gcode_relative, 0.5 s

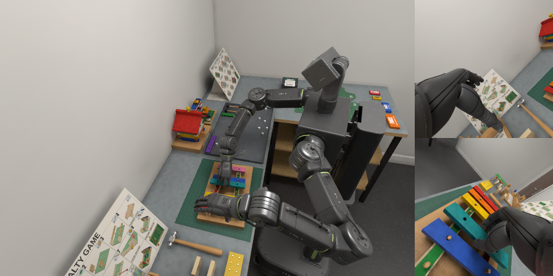R 388 205 865, 2 4 -100, -29 96 3, 22, tips 14 23 105, 18 58 106, 2 57 107, -8 34 56, -17 33 50. L 280 553 1179, 35 0 -94, -94 0 -35, 81, tips 13 10 103, 18 -89 104, 3 -90 105, -11 -90 102, -24 -88 86. Base. Camera 65 919 1845, 38 -65 -66, -89 -45 -7

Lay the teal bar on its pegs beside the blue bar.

T1 G91 G1 X0.7 Y0.1 Z-5.6 A0.0 B0.0 C0.0 S7.4
